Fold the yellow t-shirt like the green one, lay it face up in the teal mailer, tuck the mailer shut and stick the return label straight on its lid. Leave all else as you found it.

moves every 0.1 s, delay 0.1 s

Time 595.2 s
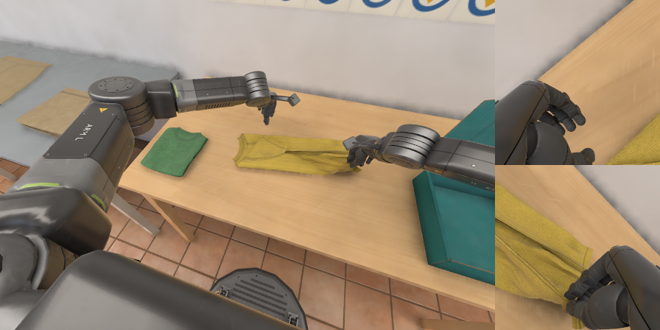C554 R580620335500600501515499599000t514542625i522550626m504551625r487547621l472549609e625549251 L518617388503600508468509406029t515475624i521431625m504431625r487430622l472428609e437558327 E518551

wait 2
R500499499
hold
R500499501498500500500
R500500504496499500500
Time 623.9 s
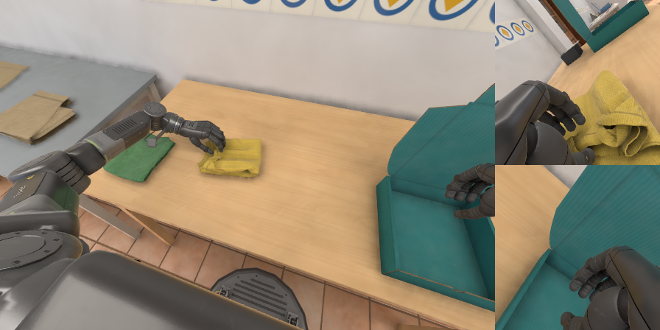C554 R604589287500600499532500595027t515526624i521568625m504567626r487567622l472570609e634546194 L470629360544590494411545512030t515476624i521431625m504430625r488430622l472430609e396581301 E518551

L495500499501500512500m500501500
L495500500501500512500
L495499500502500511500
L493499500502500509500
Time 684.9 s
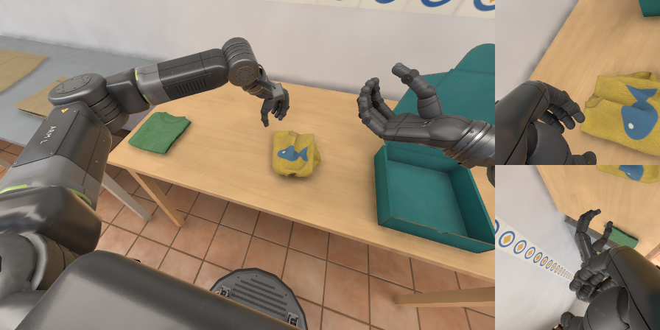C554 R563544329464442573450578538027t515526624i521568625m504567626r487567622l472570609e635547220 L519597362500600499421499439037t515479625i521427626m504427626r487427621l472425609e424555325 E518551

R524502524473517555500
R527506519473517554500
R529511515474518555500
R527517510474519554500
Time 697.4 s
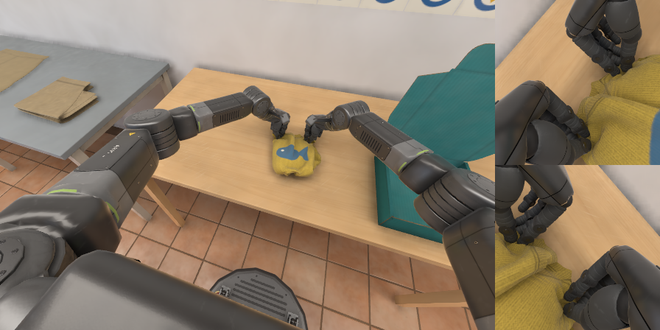C554 R558635377491600499482500598000t516537625i522552626m501550627r487547621l472549610e589575280 L530635383507600494426500432000t516463625i521449626m504452626r487453622l472451609e447575324 E518551

Rt503535483
R501501497 L499501498
R501497496501500500500 L498498498501500500500
R502492495502501499500 L497493498502500500500
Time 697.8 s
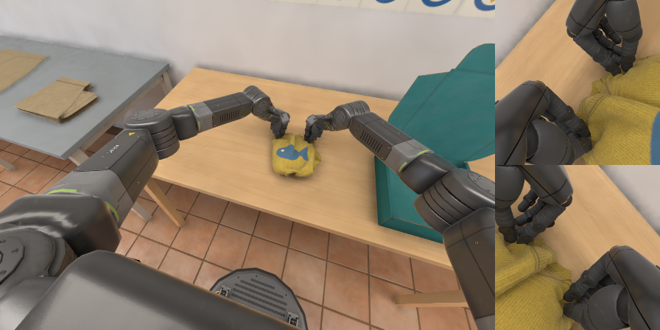C554 R558634376491600499482499598000t516537625i522551626m501550627r487547621l472549610e590575279 L530635382507600494426501432000t516463625i522449626m506452626r487453622l472451609e446574324 E518551

R502488495502501499500 L496489497503500500500
R502484495503501499500 L496485497503500500500
R502483494503501498500 L495484497503499499500
R502482492503501498500 L495482497503499499500
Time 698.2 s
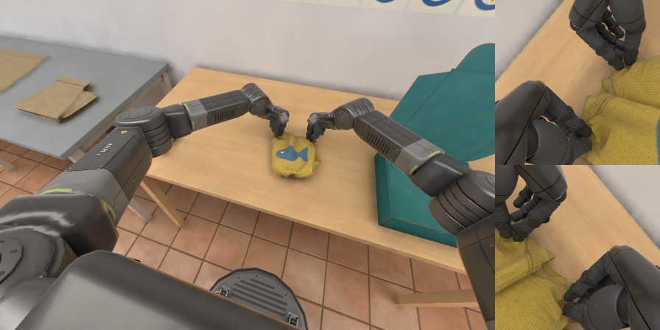C554 R559629375493600503484496599000t516537625i522551626m501550627r487547621l472549610e595573277 L528630382507600498427504432000t516463625i522449626m506452626r487453622l472451609e441572324 E518551

R502482491503500498500 L495482496504500499500
R503482491504501499500 L494482496504500500500
R503482491503501499500 L494483495503499500500
R503482490502502499500 L494482495502498500500
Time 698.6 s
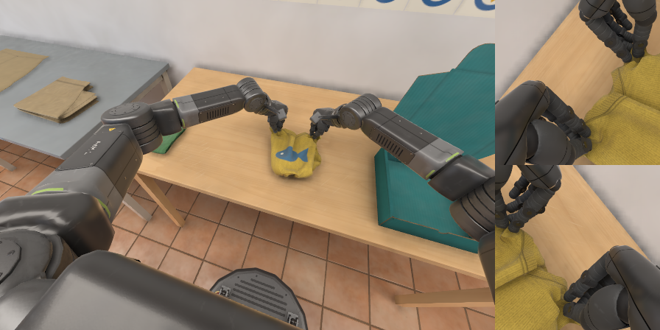C554 R560622372495600508485492598000t516537625i522551626m501550627r487547621l472549610e601571273 L526623381508600503427508432000t516463625i522449626m506452626r487453622l472451609e436570324 E518551

R503482489502502498500 L493482494502498500500
R502483488502502498500 L492482493502498500500
R503483487502502499500e511491494 L492483493503498500500
R503484487502502499500 L492484493503498500500
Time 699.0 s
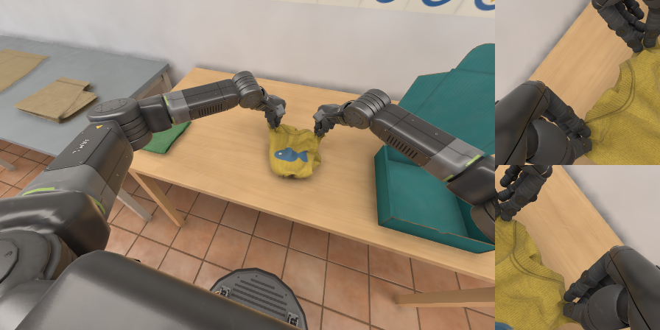C554 R561615367498599511487489599000t516537625i522551626m501550627r487547621l472549610e606568270 L523616379508599507430511430000t516463625i522449626m506452626r487453622l472451609e431568324 E518551

R503486487 L492485493502498500500e489492499
R503487487501501499500 L493486492502498500500e490492499
R502487487501502499500 L493487492
R502489488501502499500 L493489493501499500500
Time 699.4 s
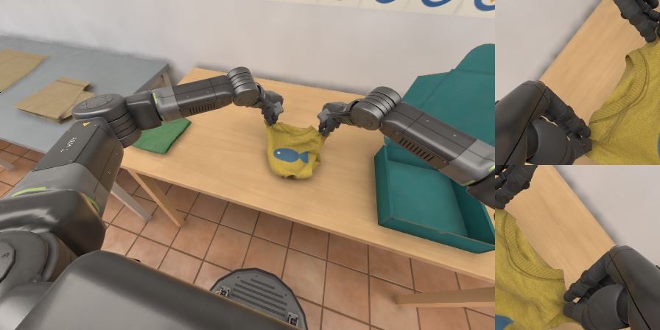C554 R562610362500599513490487599000t516537625i522551626m501550627r487547621l472549610e611565267 L520610376507599510431513428000t516463625i522449626m506452626r487453622l472451609e426565324 E518551

R502491490501501499500 L494490494501499500500
R502493492 L495492495501499500500
R501496495 L498495497
hold
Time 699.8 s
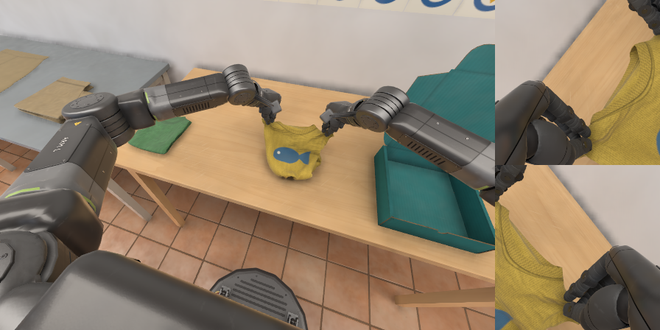C554 R563607359501599514490486599000t516537625i522551626m501550627r487547621l472549610e613565265 L518607375508599512432514428000t516463625i522449626m506452626r487453622l472451609e424564323 E518551

hold
L499499499
hold
hold
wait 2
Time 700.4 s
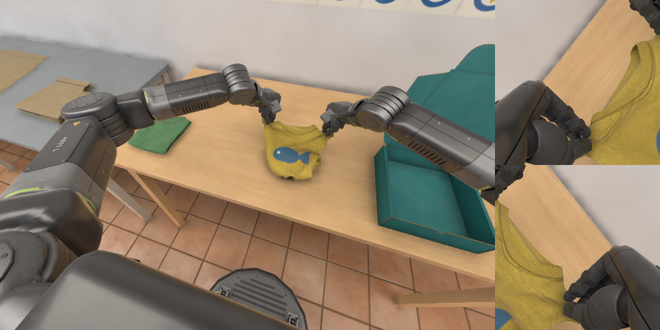C554 R563607359501599514490486599000t516537625i522551626m501549627r487547621l472549610e613565265 L518607375508599511432514428000t516463625i522449626m506452626r487453622l472451609e424564323 E518551

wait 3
R499493497501501499500 L500494498501500500500
R499488496 L499488496502500500500
R499483495502500499500 L499483494502499500500
R498482494502500499500 L498482494502499500500
R498481494502501499500 L499481494502499500500
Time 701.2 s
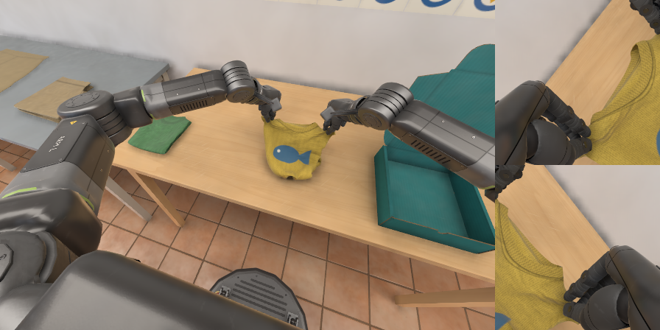C554 R563603358502599516491485598000t516538625i522551626m501549627r487547621l472549610e614563265 L518603373508599514433515427000t516463625i522449626m506452626r487453622l472451609e423562323 E518551

R498480494502501499500 L499480494502500500500
R498478493502501499500 L499478493502500500500
R497476493502500499500 L498476493503499500500
R498475493502500498500e502488500 L498476493503499500500
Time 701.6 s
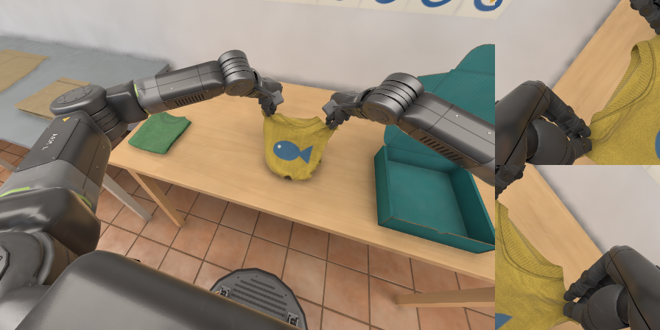C554 R562594356504598518492482598000t516538625i522551626m501549627r487547621l472549610e615559264 L517594371508598517433518428000t516463625i522449626m506452626r487453622l472451609e421559323 E518551

R498475493502501498500e502487500 L499475493503499500500
R498474494502501498500e502487500 L499474493502499499500
R498473494502501499500e501487501 L499472493502499499500e498486501
R498472495503501499500e500487501 L499472494503499500500
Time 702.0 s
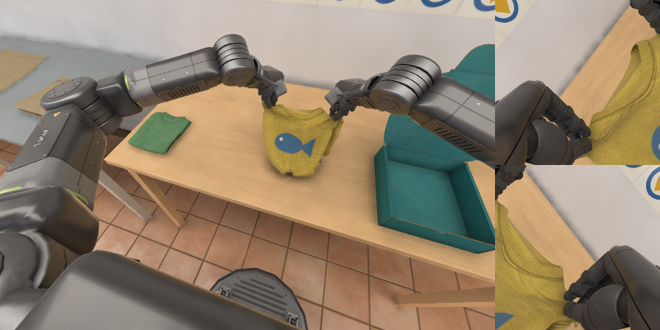C554 R561585354506598521492479598000t516538625i522551626m501549627r487547621l472549610e615555264 L517585369508598521435521427000t516463625i522449626m506452626r487453622l472451609e421556323 E518551

R498471495503501498500e500487501 L500471495503500500500
R499471496503501498500e500486501 L500471496503500500500
R499471496503501498500 L500471496503499500500
R499470497503501499500 L501469497504499499500
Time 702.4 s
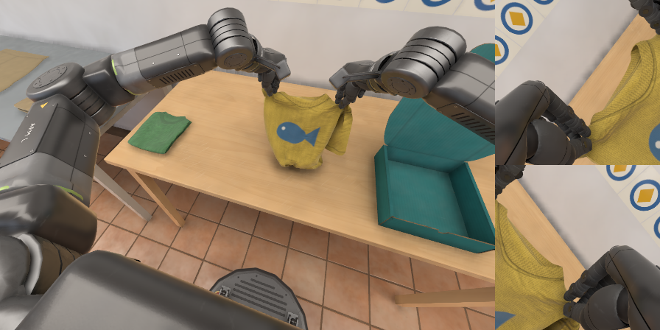C554 R560572353509596525493475597000t516538625i522551626m501549627r487547621l472549610e615548264 L516572367508596525435524428000t516463625i522449626m506452626r487453622l472451609e421548324 E518551

R499469498503500499500 L501469497504499499500
R501469498504500499500 L500470498504499499500
R501470498504501499500 L501470498504500498500
R500471498504501499500 L501470498504500498500
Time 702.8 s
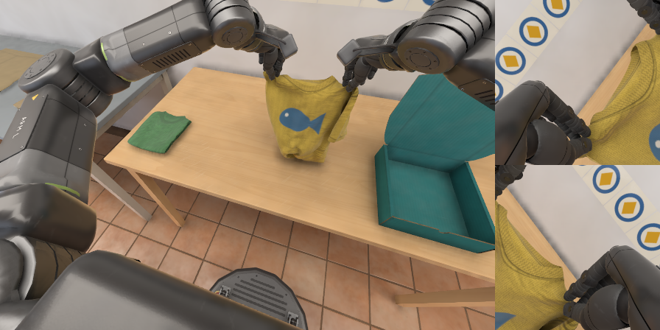C554 R560560352510595530493470595000t516538625i522551626m501549627r487547621l472549610e615543265 L517560367510595530437529428000t516463625i522449626m506452626r487453622l472451609e422544324 E518551

R500470498504500499500 L500470498504499499500e501485499
R500470498504500498500 L500470498504499499500
R501470498504501499500 L501471498504499498500
R500473498504501499500 L501473498504500498500
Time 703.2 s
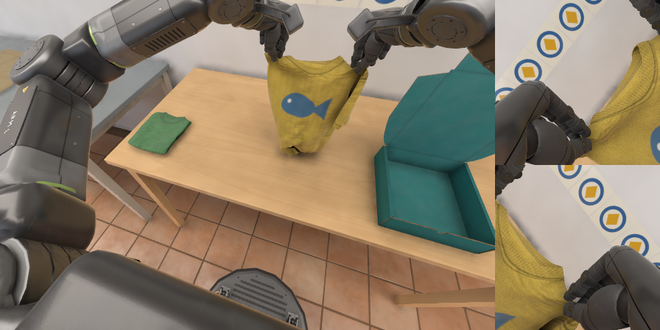C553 R561548352512593535494465594000t516538625i522551626m502549627r487547621l472549610e614538265 L517549367512593536438535430000t516463625i522449626m506452626r487453622l472451609e423539324 E518551

R501472498504501499500 L501472498504500499500
R501473498504500499500 L500473498503499499500
R501473498504500499500 L500473498503499499500
R501475498504500499500e498487498 L500474498504500499500
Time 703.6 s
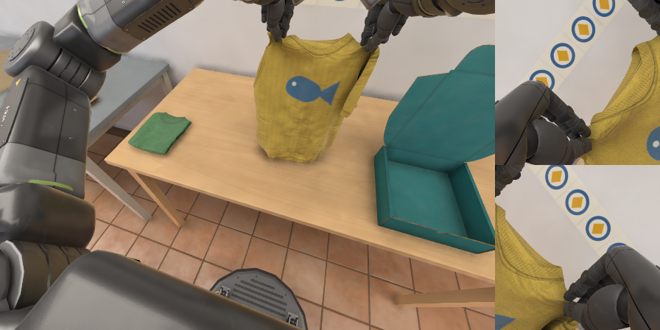C554 R561537352514590540494460592000t516538625i522551626m502549627r487547621l472549610e613534265 L518538367513591540440539431000t516463625i522449626m506452626r487453622l472451609e424535324 E518551

R500476498503501499500 L501476498504500499500e504490499
R501478498503501499500 L500478498503499498500e502488498
R500477498503500499500 L500478498503499498500
R501479498503500499500 L500479498
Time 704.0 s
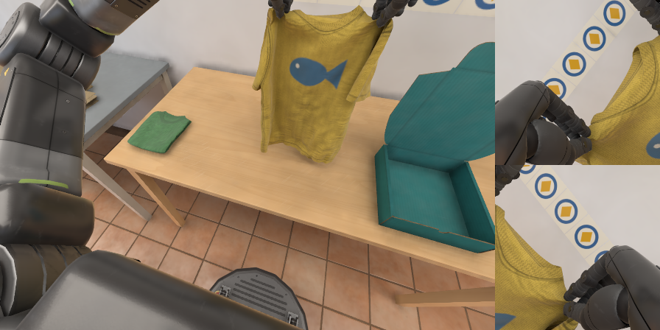C554 R561527352515588544494456590000t516538625i522551626m502549627r487547621l472549610e612528264 L518527367515588545441544432000t516463625i522449626m506452626r487453622l472451609e425530323 E518551

R501482498 L500482499502500500500
R501484498502501499500 L500483499502500499500
R500486498502501499500 L500485498502500499500
R499490498502500500500 L500491498
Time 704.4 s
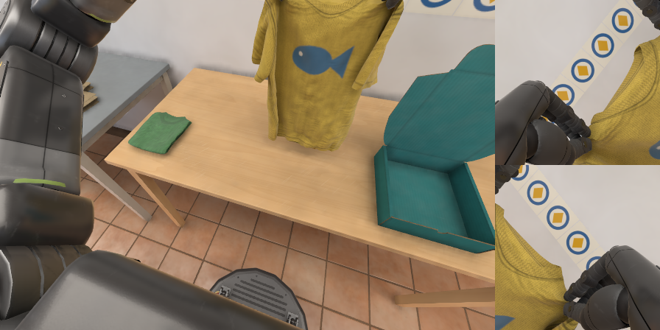C554 R562521352517587547494454588000t516538625i522551626m502549627r487547621l472549610e611526265 L518521367516587547441546434000t516463625i522449626m506452626r487453622l472451609e427527323 E518551

L500496499501500500500
R501499499 L500499499
hold
hold
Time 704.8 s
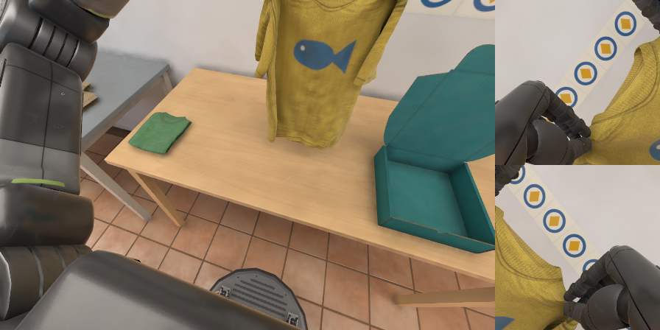C554 R562519352516586548494453588000t516538625i522551626m502549627r487547621l472549610e611525265 L518519367516586548441547434000t516463625i522449626m506452626r487453622l472451609e427527323 E518551

hold
hold
hold
hold
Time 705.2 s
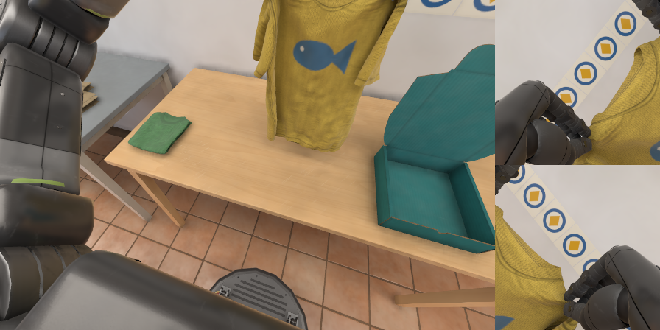C554 R562519352516586548494453588000t516538625i522551626m502549627r487547621l472549610e611525264 L518519367516586548441547434000t516463625i522449626m506452626r487453622l472451609e427527323 E518551

hold
hold
hold
hold
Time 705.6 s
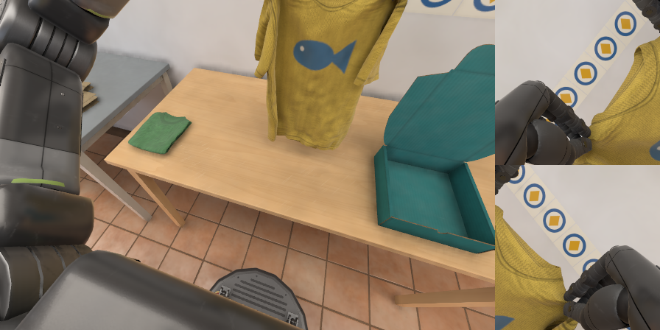C554 R562519352516586548494453588000t516538625i522551626m502549627r487547621l472549610e611525264 L518519367516586548441547434000t516463625i522449626m506452626r487453622l472451609e427527323 E518551

hold
hold
hold
hold
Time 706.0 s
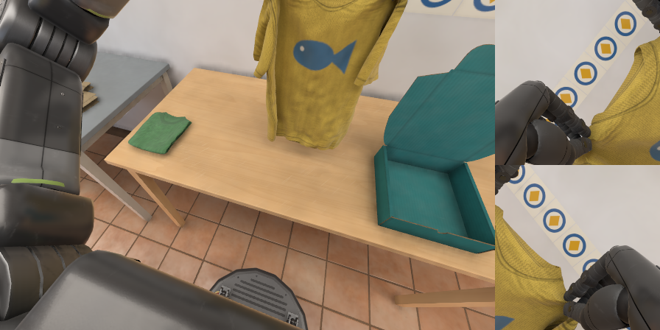C554 R562519352516586548494453588000t516538625i522551626m502549627r487547621l472549610e611525264 L518519367516586548441547434000t516463625i522449626m506452626r487453622l472451609e427527323 E518551

hold
B500506500
B500518500
B500533500
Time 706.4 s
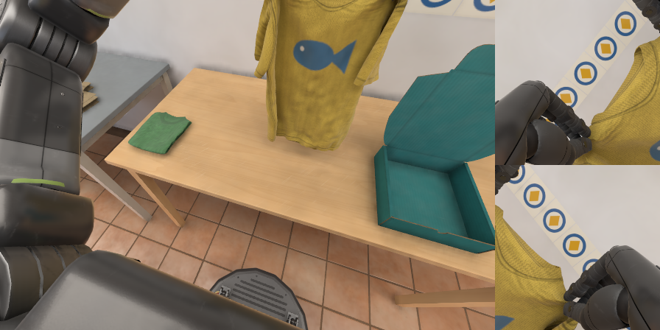C553 R562519352516586548494452588000t516538625i522551626m502549627r487547621l472549610e608525265 L518519367516586548441547434000t516463625i522449626m506452626r487453622l472451609e424527324 E518551

B500545500
B500552500
B500553500
B500549500
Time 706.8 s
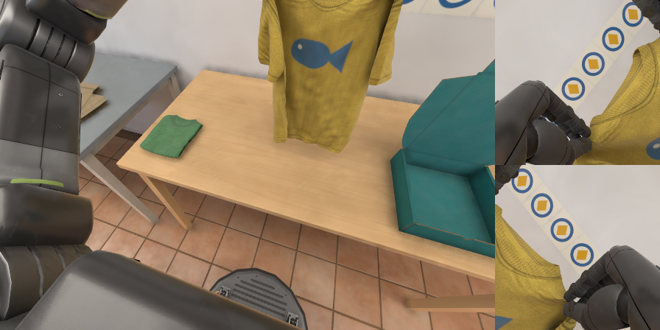C554 R561519352517586548494453588000t516538625i522551626m502549627r487547621l472549610e608525266 L517519367516586548442547434000t516463625i522449626m506452626r487453622l472451609e424527323 E518551

B500539500
B500526500
hold
hold
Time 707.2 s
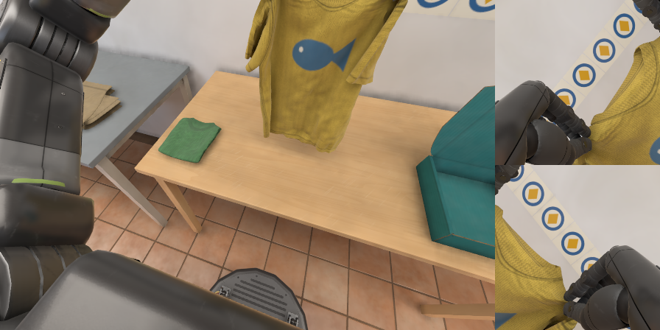C554 R563519352517586548494453588000t516538625i522551626m502549627r487547621l472549610e614526263 L519519366516586548442547434000t516463625i522449626m506452626r487453622l472451609e430527322 E518551

hold
B500501500
hold
hold
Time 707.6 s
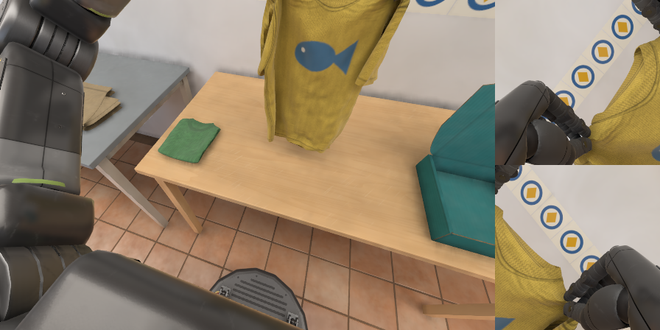C553 R562519352516586548494452588000t516538625i522551626m502549627r487547621l472549610e609526265 L518519367516586548441547434000t516463625i522449626m506452626r487453622l472451609e425527323 E518551

R499499505501500499500 L499499505
R506499509 L506499509501500499500
R510500514502501500500 L510500513502500499500
R510499516503501500500 L510500516503499499500
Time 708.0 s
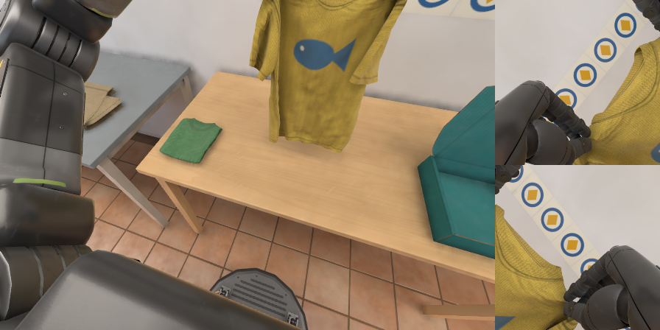C554 R563519355517586549494452587000t516538625i522551626m502549626r487547621l472549610e611526266 L519519370517586548442548434000t516463625i522449626m506452626r487453622l472451609e429528323 E518551

R509500518 L509499518503499499500
R508499519503500500500 L508499519503499499500
R509500520504500500500 L508499521503499499500
R510500521504501499500 L510500522503499498500
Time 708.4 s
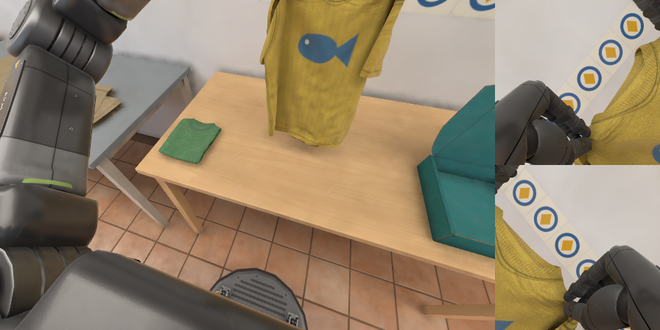C554 R567519363517584552494449586000t516538625i522551626m502549626r487547621l472549610e609528268 L523519378517584552443551435000t516463625i522449626m506452626r487453622l472451609e433529325 E518551

R511500523503501499500 L511500523504499498500
R511501524504501499500 L511500524
R511501524504500500500e494503506 L511500524503500499500e514502502
R512501524504500499500 L512500524504499498500e516501502
